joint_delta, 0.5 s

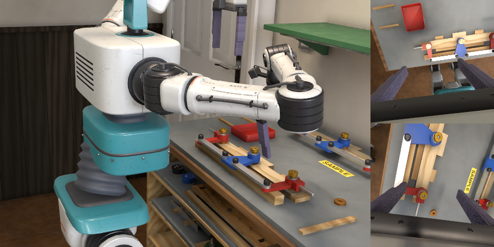R joints 95 61 -84 127 85 -81 -32, 433 -199 162, 31 15 -94, 94 12 32, 128. L joints 141 25 -113 85 135 -97 54, 423 123 366, 0 0 -100, 0 -100 0, 128. Torso joints 377. Base. Camera -373 -1205 623, 42 85 -32, 90 -43 3

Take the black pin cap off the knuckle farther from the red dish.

R490492534491618345565500 L500500500499500499500500 B500500500
